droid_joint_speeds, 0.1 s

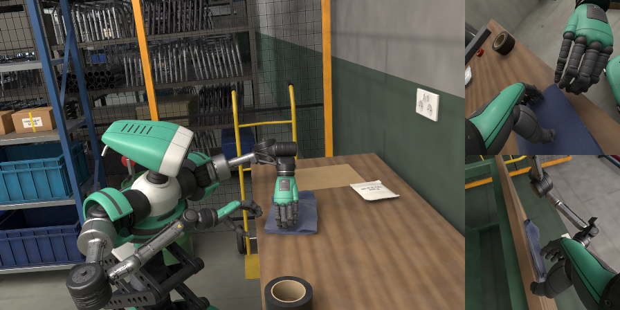R joints 100 47 -77 136 35 -30 18, 475 94 22, 60 48 -63, -9 83 55, 59, tips 15 10 124, 21 84 126, 4 84 125, -13 84 121, -27 87 109. L joints 129 52 -83 99 108 -86 -13, 548 168 35, -13 24 -96, -44 86 27, 70, tips 15 -5 124, 21 -89 125, 4 -90 125, -13 -90 122, -28 -92 108. Torso joints 66. Camera 1200 -800 642, -62 72 -31, 77 63 -10

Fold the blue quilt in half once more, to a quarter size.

[0.00, -0.01, 0.00, -0.01, 0.00, 0.00, 0.00, 0.38, 0.000, 0.000, 0.000, 0.000, 0.000, 0.000, 0.000, 0.000, 0.000, 0.000, 0.000, 0.000, 0.000, 0.000, 0.000, -0.01, 0.00, 0.00, 0.00, -0.01, 0.01, -0.01, 0.27, 0.000, 0.000, 0.000, 0.000, 0.000, 0.000, 0.000, 0.000, 0.000, 0.000, 0.000, 0.000, 0.000, 0.000, 0.000, 0.000]
